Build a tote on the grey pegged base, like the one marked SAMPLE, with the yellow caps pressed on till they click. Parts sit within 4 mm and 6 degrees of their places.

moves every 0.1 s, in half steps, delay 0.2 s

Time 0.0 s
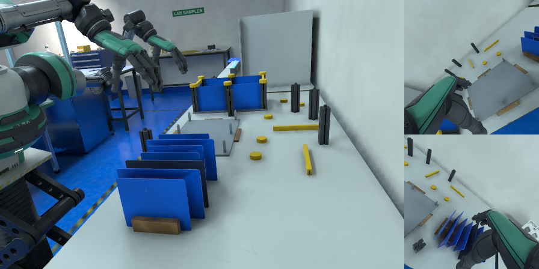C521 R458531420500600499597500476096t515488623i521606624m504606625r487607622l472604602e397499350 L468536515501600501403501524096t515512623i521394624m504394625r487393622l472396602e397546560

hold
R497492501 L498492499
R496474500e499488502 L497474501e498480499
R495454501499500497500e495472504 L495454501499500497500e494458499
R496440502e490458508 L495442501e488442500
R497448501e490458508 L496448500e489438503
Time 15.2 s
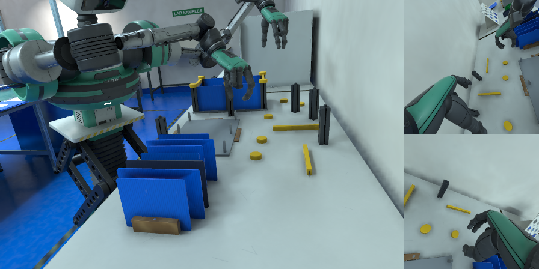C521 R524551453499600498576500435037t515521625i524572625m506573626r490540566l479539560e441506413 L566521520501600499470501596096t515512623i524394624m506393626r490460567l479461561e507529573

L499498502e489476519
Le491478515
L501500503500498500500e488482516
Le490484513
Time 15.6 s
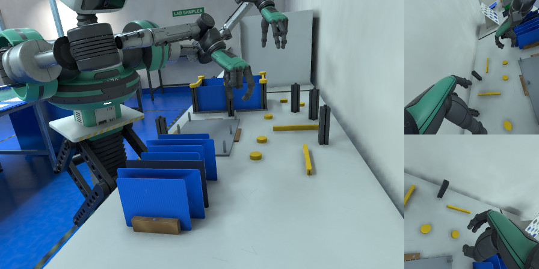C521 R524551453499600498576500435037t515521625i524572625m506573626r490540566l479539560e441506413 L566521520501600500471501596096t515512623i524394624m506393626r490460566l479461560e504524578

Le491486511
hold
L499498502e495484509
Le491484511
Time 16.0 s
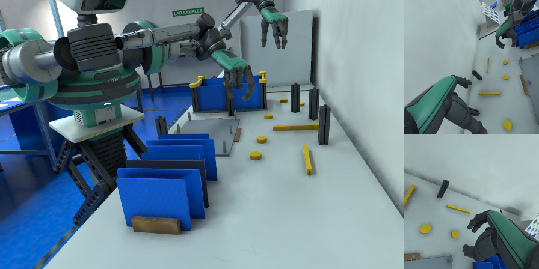C521 R524551453499600498576500435037t515521625i524572625m506573626r490540566l479539560e441506413 L566521520501600500470501595096t515512623i524394624m506393626r490460566l479461560e502521580

hold
L499498502e496490507
Le496490507
L502500501
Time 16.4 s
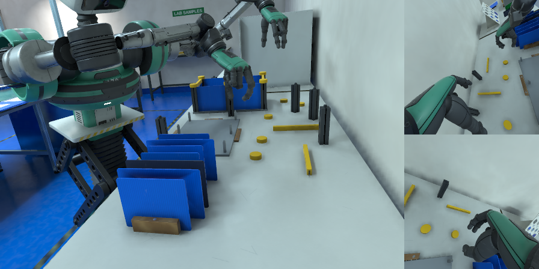C521 R524551453499600498576500435037t515521625i524572625m506573626r490540566l479539560e441506413 L566521520501600499470501596096t515512623i524394624m506393626r490460566l479461560e501518581

Re502500501 Le494488506
L499498502
Re502500501 Le494486506
L499498502501498498500
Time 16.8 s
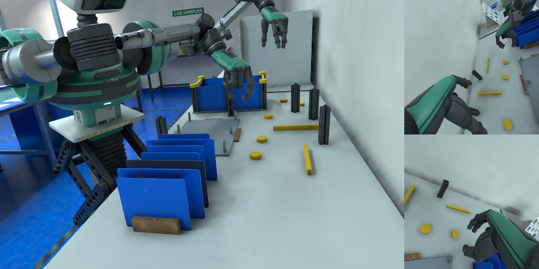C521 R524551453499600498576500435037t515521625i524572625m506573626r490540566l479539560e441506413 L566521520500600499471501596096t515512623i524394624m506393626r490460566l479461560e500516582

Re502500501 Le495488504
hold
L500500500
hold
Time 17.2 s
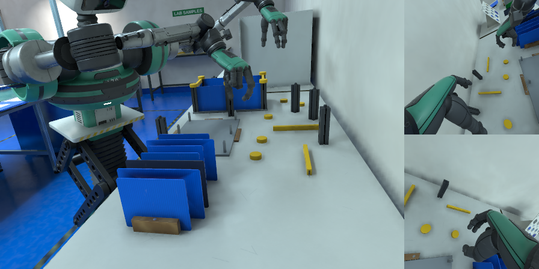C521 R524551453499600498576500435037t515521625i524572625m506573626r490540566l479539560e441506413 L566521520501600500470500595096t515512623i524394624m506393626r490460566l479461560e499514583

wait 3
L499500502
L501500503500502500500
L501500505
L501502505497502501500
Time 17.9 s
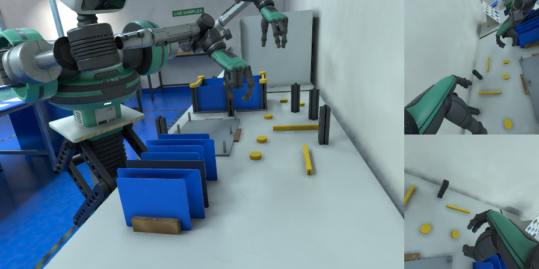C521 R524551453499600498576500435037t515521625i524572625m506573626r490540566l479539560e441506413 L566522520501600500470501595096t515512623i524394624m506393626r490460566l479461560e499514583

L502502508
L501504510497502501500
L503504511497504501500
Re500502500 L503506511497504501500e501512498
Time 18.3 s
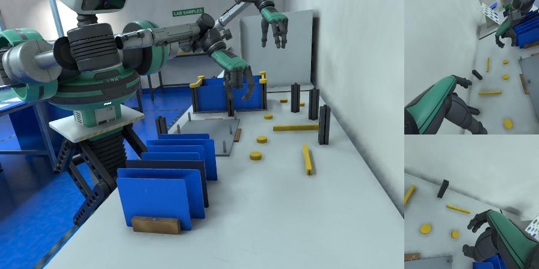C521 R524551453499600498576500435037t515521625i524572625m506573626r490540566l479539560e441506413 L566522521501600498471502596096t515512623i524394624m506393626r490460566l479461560e499514583

L504506512497504501500e503512499
L504506512497504501500e501512498
Re500504500 L503510514496506502500e501512498
L503510514495506501500e499516497
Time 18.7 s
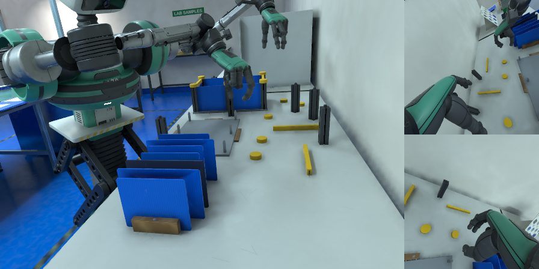C521 R524551453499600498576500435037t515521625i524572625m506573626r490540566l479539560e441507412 L567523523500600496474504597096t515512623i524394624m506393626r490460566l479461560e499516583

L504508512493508500500e499514497
L503514511495508501500e503514495
L505512508495510501500e504516493
L504514505495510501500e508516491
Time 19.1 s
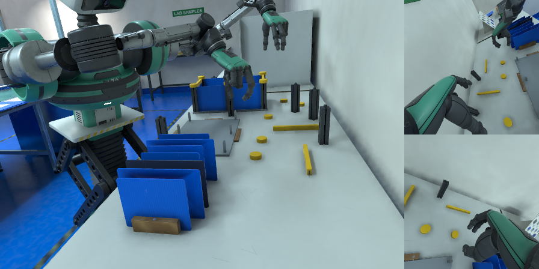C521 R524551453499600498576500435037t515521625i524572625m506573626r490540566l479539560e441507413 L568525526499600493479507597096t515512623i524394624m506393626r490460566l479461560e499519583

L505516503493512500500e507514492
L504514500491512499500e508516491
L505514499491512499500e508514491
L505512496491514499500e510516487
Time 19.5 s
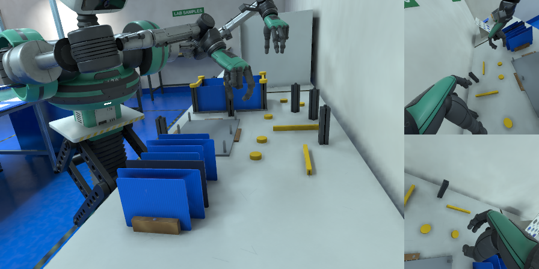C521 R524551453499600498576500435037t515521625i524572625m506573626r490540566l479539560e441507413 L569528527498599488486511598096t515512623i524394624m506393626r490460566l479461560e501522581

L504514493493516500500e515514483
L505512487491518499500e516512481
L505510484490518497500e516512481
L506508483490516497500e516510481
